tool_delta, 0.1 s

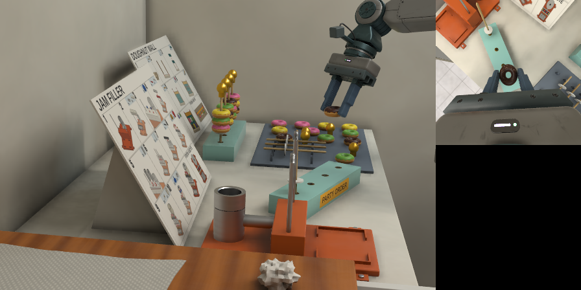R 263 305 1414, -39 87 -30, -62 -1 79, 40. Base. Camera 485, 1 27 96, 100 -2 0

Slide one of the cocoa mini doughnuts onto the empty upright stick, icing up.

R548474509495501509498 B500500500
